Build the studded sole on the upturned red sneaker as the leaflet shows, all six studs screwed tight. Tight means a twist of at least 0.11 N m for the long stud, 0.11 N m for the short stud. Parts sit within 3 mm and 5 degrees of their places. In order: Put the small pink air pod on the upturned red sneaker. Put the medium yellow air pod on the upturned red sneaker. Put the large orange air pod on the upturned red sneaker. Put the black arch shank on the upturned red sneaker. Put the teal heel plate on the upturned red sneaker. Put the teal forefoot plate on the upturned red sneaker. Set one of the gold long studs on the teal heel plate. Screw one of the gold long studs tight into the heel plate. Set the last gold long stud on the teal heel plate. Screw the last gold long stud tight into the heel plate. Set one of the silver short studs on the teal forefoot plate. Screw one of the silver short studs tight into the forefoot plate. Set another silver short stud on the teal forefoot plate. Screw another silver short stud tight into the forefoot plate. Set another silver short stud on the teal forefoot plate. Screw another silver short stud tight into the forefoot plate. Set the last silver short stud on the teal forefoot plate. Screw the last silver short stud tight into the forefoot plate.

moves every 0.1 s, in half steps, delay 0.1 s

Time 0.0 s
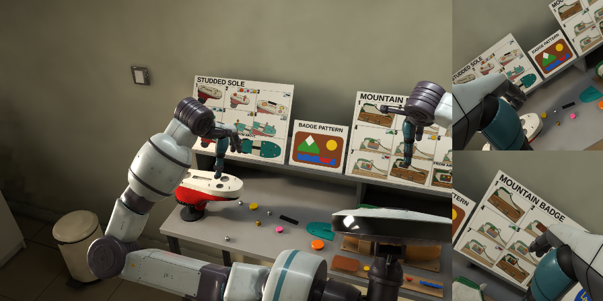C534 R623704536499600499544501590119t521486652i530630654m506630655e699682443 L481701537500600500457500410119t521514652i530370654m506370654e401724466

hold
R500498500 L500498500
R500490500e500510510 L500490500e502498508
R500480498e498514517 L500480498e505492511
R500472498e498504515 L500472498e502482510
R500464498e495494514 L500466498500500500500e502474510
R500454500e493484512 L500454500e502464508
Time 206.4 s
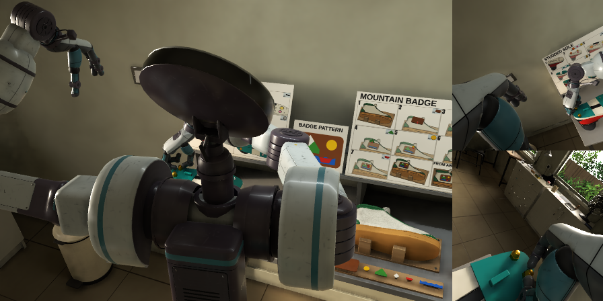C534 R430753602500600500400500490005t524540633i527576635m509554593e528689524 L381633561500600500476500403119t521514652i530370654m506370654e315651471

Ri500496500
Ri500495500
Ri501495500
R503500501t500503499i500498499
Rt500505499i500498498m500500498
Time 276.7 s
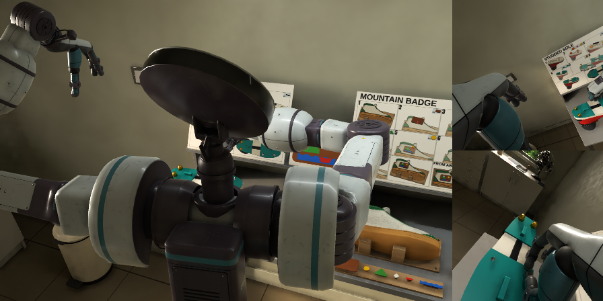C534 R467753589500600500413500549001t520542634i530572636m509556588e583682515 L381633561500600500476500403119t521514652i530370654m506370654e315652471

Rt507505497
Rt504499499i499501499
Rt503496500i499504500
Ri498505500
R500500500t497496500i501504500
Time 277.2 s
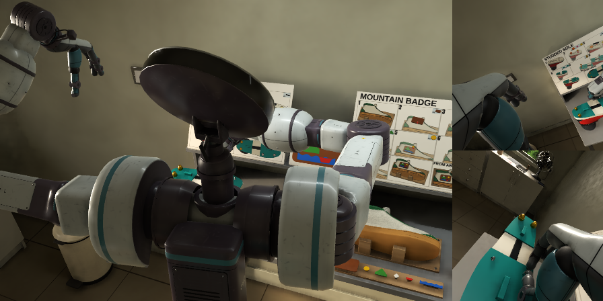C534 R467753589500600500413500549005t526540633i527575636m509556588e584682515 L381633561500600500476500403119t521514652i530370654m506370654e315652471

Rt492499500i507500500
Rt487503500i511497500
Rt488505500i511494500
Rt494506499i506494499
Rt501507499i500493499
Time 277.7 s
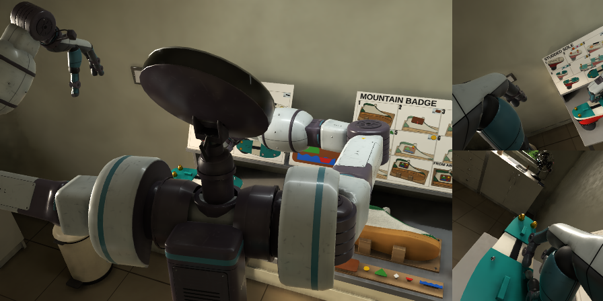C534 R467753589500600500413500549003t512541633i539573636m509556588e584682515 L381633561500600500476500403119t521514652i530370654m506370654e315652471

Rt505508499i496493498
Rt506507499i495493498
Rt505505499i496496498
Rt505505498
Rt506505498
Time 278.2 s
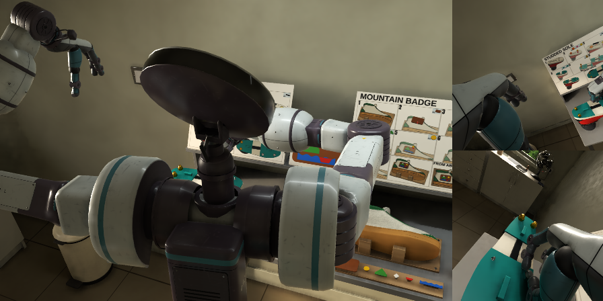C534 R467753589500600500413500549000t514545634i536569636m509556588e584682515 L381633561500600500476500403119t521514652i530370654m506370654e315652471

Ri497496497
Rt506504497i496497497
Rt507504497
Ri497497497
Rt506505498i498497498
Ri498497498
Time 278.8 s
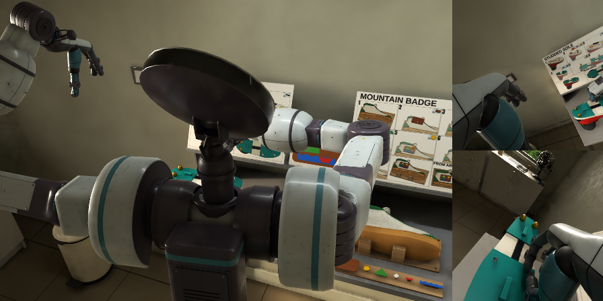C534 R467753588500600500413500549000t518543633i533570636m509556588e584682515 L381633561500600500476500403119t521514652i530370654m506370654e315652471

Rt502503498i499498498
Rt499498499i501503499
Rt498496499i502506500
Rt499496500i501506501
Rt501497500i498504500
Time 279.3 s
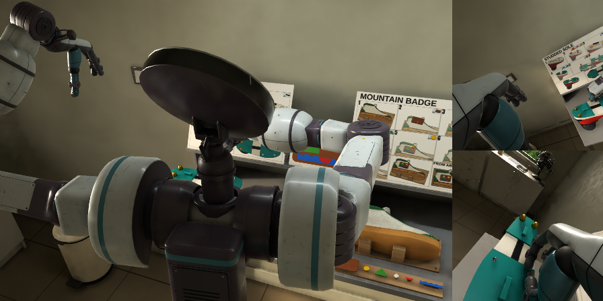C534 R467753589500600500413500549003t519541633i533573635m509556588e584682515 L381633561500600500476501403119t521514652i530370654m506370654e315652471

Rt504498500i496502500
Rt505498500i495501500
Rt499500500i501500500
Rt500500501i498501500m500499503
Rt502500501i498502500m500499505
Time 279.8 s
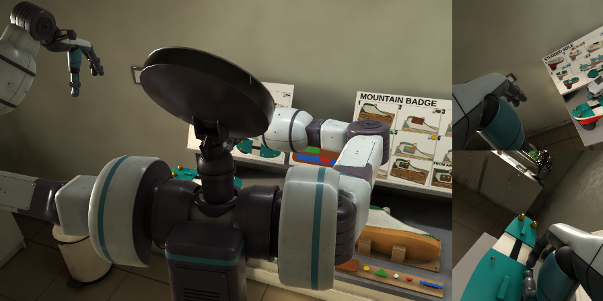C534 R467753589500600500413500549009t522537633i529578636m509556588e583682515 L381633561500600500476500403119t521514652i530370654m506370654e315651471

Rt503499500
R500500500500486500500i498502500
R499500503500462500500t501499500
R499500503498446501500
R498500501498438501500
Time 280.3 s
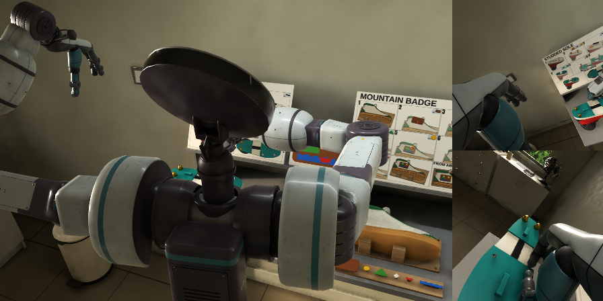C534 R467753589500600500407500538010t524537633i526580636m509555593e582683515 L381633561500600500476500403119t521514652i530370654m506370654e315652471

R496502500498434501500
R496500500499434498500
R496500497499434498500e430502522
R496498497499434498500
R496502497497444499500
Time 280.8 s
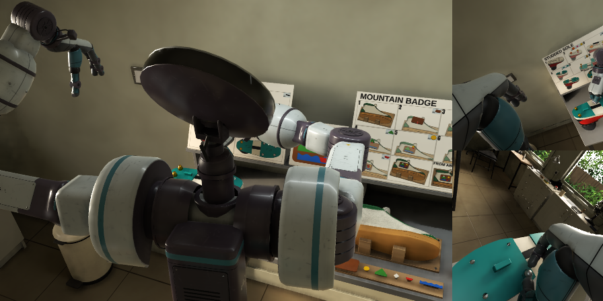C534 R467753589499600501402499479011t524536634i526580636m509555593e569689519 L381633561500600500476500403119t521514652i530370654m506370654e315651471

R496508497496470497500
R500506500
hold
R499502498500500500500
R499500498
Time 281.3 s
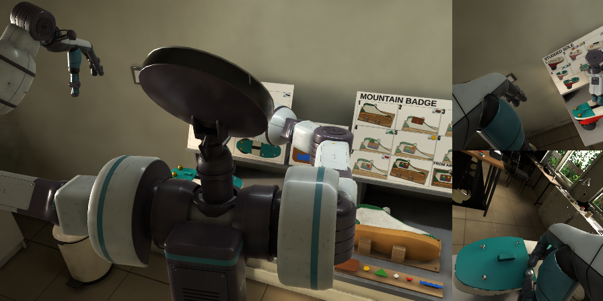C534 R467754589500600499411499455011t524536634i526580636m509555593e559689521 L381633562500600500476500403119t521514652i530370654m506370654e315651471

hold
Rt500503500i500497500
Rt500506500i501495500
Ri501495500
R500500500t500500499i501495500
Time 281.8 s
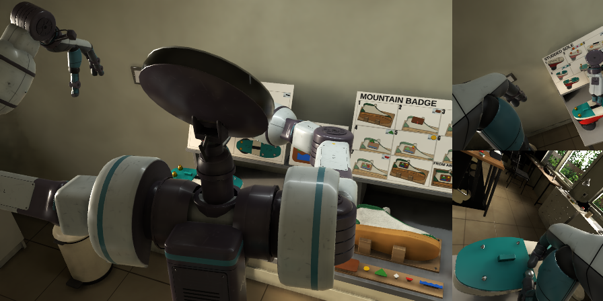C534 R466754589500600499411499454007t524539634i526578636m509555593e559689521 L381633561500600500476500403119t521514652i530370654m506370654e315651471

Rt500497500i500495500
Ri500495500
Rt501505498i501495497m500500499
Rt501513494i502490493m500499496
Rt502517492i503486491
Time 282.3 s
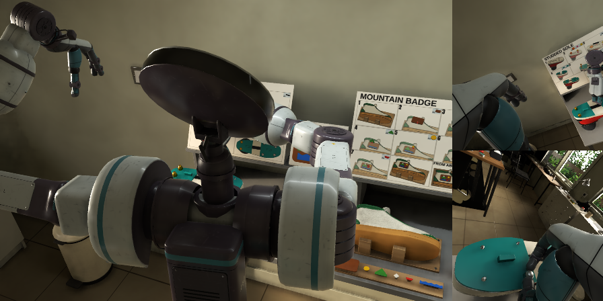C534 R466754589500600499411499454005t524538633i527572636m509555592e559689521 L381633561500600500476500403119t521514652i530370654m506370654e315651471

Rm500500496
Rt502518492i503482490m500500496
Rt502519491i503482489m500500496
Ri502481489m500500496
Rm500500496
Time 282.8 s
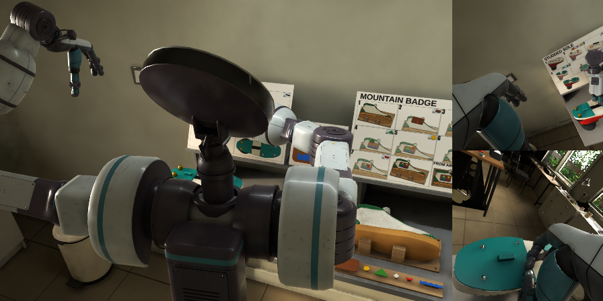C534 R466754589499600499411499454002t525541633i531572636m509554586e559689521 L381633561500600500476500403119t521514652i530370654m506370654e315651471

hold
Rm500500496
R499502503502504499500
R499502503502516499500
R500500504500528500500m500502499e533498493
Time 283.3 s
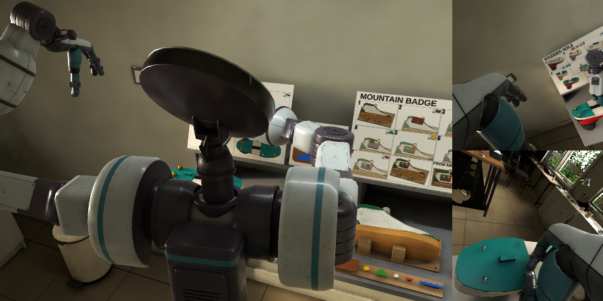C534 R467754589500600500411500455002t523541633i527572636m509554580e560689521 L381633561500600500476500403119t521514652i530370654m506370654e315651471

R500500504500532500500
R500500504500532500500
R501500506501532502500
R501500506501534502500
R501500506501534502500e535492490
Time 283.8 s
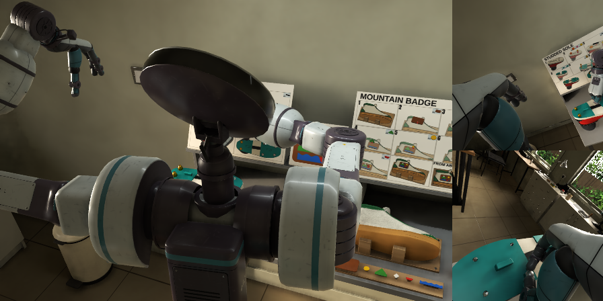C534 R467754589500600499402500481003t523541633i527572636m509556579e569689519 L381633561500600500476500403119t521514652i530370654m506370654e315652471

R501500506500532500500
R503500505500532500500
R503500505503532501500
R503500505503534501500
R503500505501530502500
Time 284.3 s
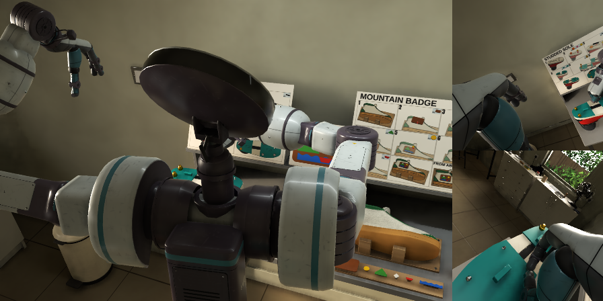C534 R467754589500600499400500510003t522541633i527572636m509556579e577687516 L381633561500600500476500403119t521514652i530370654m506370654e315652471

R503500505500522500500e514486497
R504500507500516500500t506519490
R504500507500512500500
R504500507500512500500
R501502502500500500500
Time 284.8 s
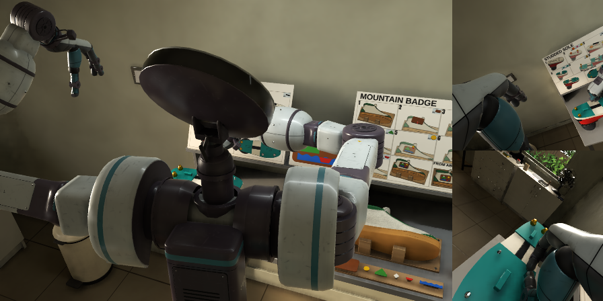C534 R467754589500600499404500528003t522541633i527572636m509556579e580685515 L381633561500600500476500403119t521514652i530370654m506370654e315651471

hold
hold
hold
hold
Rt505517492i503484490
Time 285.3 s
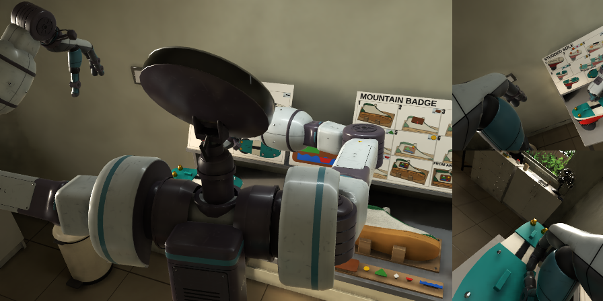C534 R467754589500600499404500527003t522541633i527572636m509556579e580685515 L381633561500600500476500403119t521514652i530370654m506370654e315651471

Rt502507497i501493496
Rt500499500i500500501
Ri500501500
Rt500499500
Rt500499500i500502500
R500500500t500497500i500503500
Rt501494500i499507499m500499503
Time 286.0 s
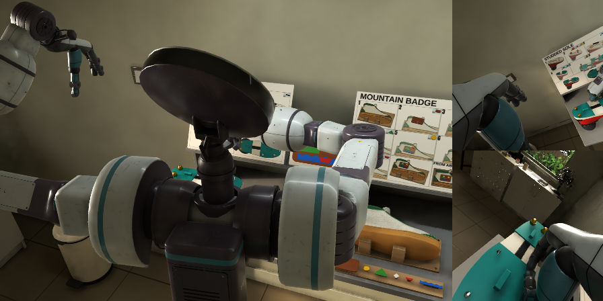C534 R467754589500600499404500527005t522540633i527574636m509556579e580685515 L381633561500600500476500403119t521514652i530370654m506370654e315651471

Rm500498508
Rt502499500i500503499m500498509
Rt501502500m500499509
Ri500499500m500500506
hold
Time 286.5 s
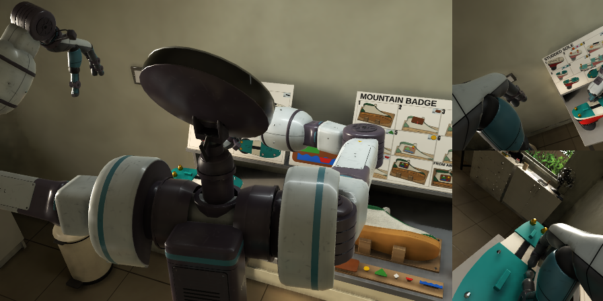C534 R467754589500600499404500528011t524536633i526580635m509554589e580685515 L381633561500600500476500403119t521514652i530370654m506370654e315651471

Rm500501502
hold
Rt501498500i500502500
R503496510500504500500i500503500
R509492520500508500500
R525492534500518500500t500499500
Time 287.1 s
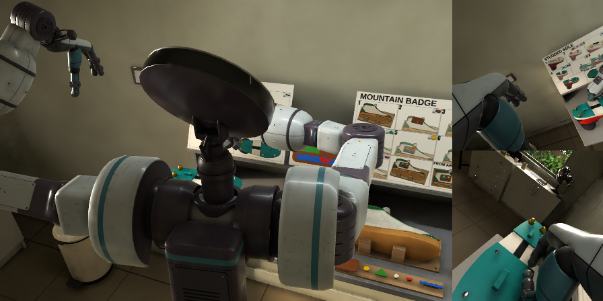C534 R467753590500600499404500529012t524535633i526581635m509555593e580685515 L381633561500600500476500403119t521514652i530370654m506370654e315651471

R545496541502530499500
R569514531502540499500e547484481
R586536508503548501500e569490467
R591558480504552500500
R585568460504552498500
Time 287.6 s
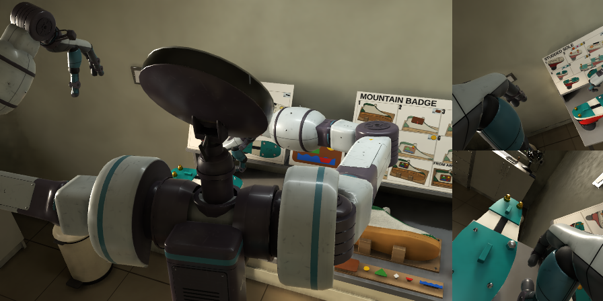C534 R484758597500600500420500560013t524535633i526582635m509555593e589682512 L381633562500600500476500403119t521514652i530370654m506370654e315652471

R575578450502552499500
R567584448502552499500
R560584456504552498500
R557584467503552496500
R553582480501552497500e505572459
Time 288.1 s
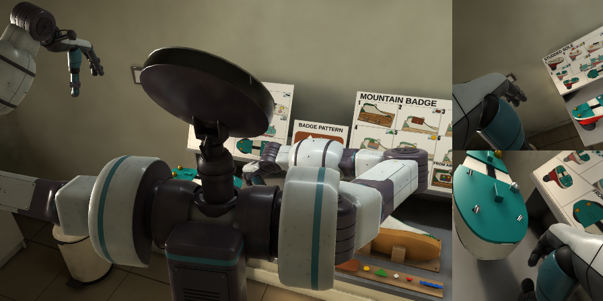C534 R503779584502600501458500591013t524535633i526582635m509555593e605695497 L381633561500600500476500403119t521514652i530370654m506370654e315652471

R549576494500552500500e496564468
R542564502501544502500e491552475
R532554505501536502500
R520536507501526502500
R510524501500514500500
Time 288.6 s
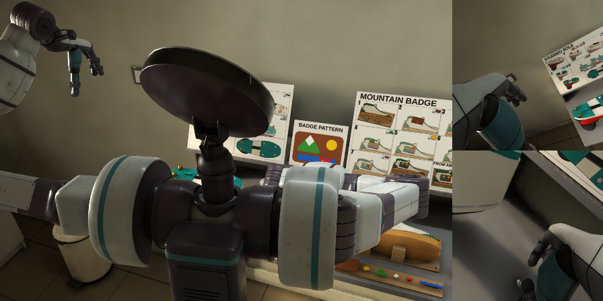C534 R514796584500600500497500600013t524535633i526582635m509555593e605711488 L381633561500600500476501403119t521514652i530370654m506370654e315651471

R503510501500506500500
R500504500
hold
hold
R499504498499492498500
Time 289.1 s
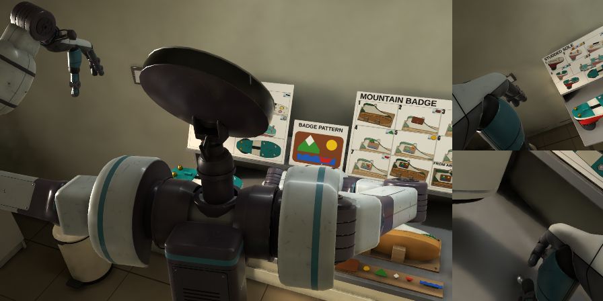C534 R515798584500600500501500600013t524535633i526582635m509555593e603713487 L381633561500600500476500403119t521514652i530370654m506370654e315651471

R498508496499484498500
R498516496500484500500
R498524496500488500500
R498530496500492500500
R500528500e494506501
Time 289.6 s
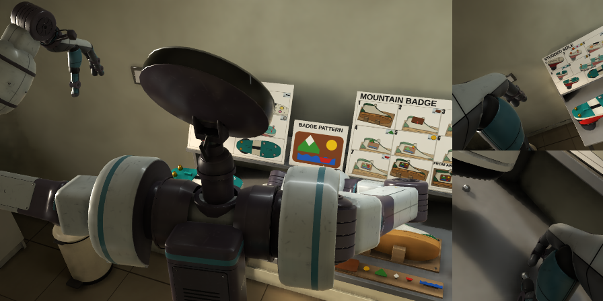C534 R515802583501600500490500600013t524535633i526582635m509555593e604713487 L381633561500600500476500403119t521514652i530370654m506370654e315651471

R500518500
hold
hold
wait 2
R501502502
R501504502
